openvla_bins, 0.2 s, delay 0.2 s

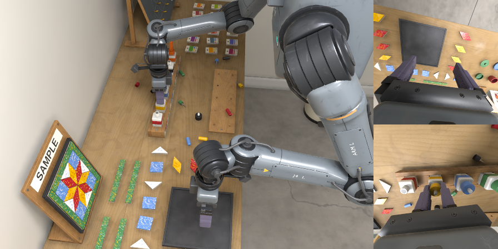R -101 -103 1474, -1 67 74, -2 -74 67, 27. L 54 219 1030, 0 67 74, -11 74 -67, 94. Base. Camera 1119, 0 -67 -74

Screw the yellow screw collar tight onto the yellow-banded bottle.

127 128 127 128 186 194 0 128 128 128 128 128 128 255 128 128 128
